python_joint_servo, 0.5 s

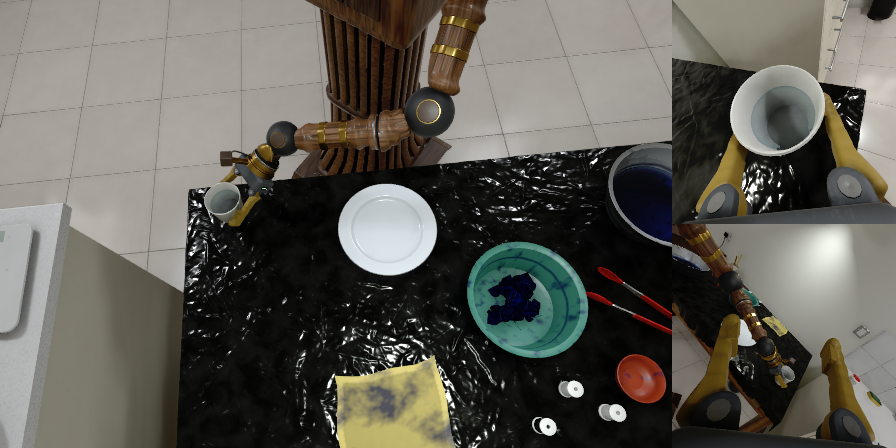R joints 145 80 24 146 40 -14 21, 335 -118 418, 32 94 -6, 89 -28 37, 100. L joints 53 19 100 77 3 42 68, 633 32 87, 80 -26 -55, -31 -95 1, 73. Torso joints 447. Camera 773 509 958, -27 -27 -93, -61 79 -5
right.servo_j([2.536, 1.394, 0.416, 2.540, 0.700, -0.244, 0.370])
right.gripper.move(0.100)
left.servo_j([0.920, 0.335, 1.752, 1.336, 0.055, 0.735, 1.192])
left.gripper.move(0.073)
torso.move(0.447)

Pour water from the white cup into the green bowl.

right.servo_j([2.538, 1.395, 0.414, 2.541, 0.699, -0.242, 0.371])
left.servo_j([0.872, 0.672, 1.816, 1.748, 0.033, 0.987, 1.314])
left.gripper.move(0.072)
